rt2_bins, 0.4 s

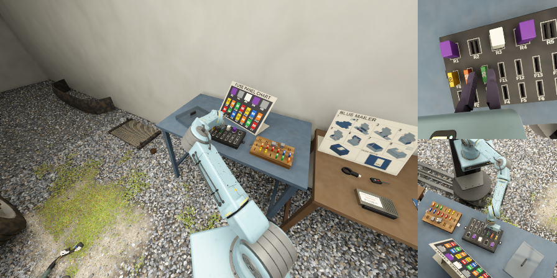R 787 -88 76, 43 -38 -82, -66 -75 0, 19. Base. Head -12 43. Camera 21 168 713, 72 -15 -68, -20 -98 0

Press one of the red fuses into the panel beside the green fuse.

0 95 92 143 128 128 128 189 128 128 128 128 128
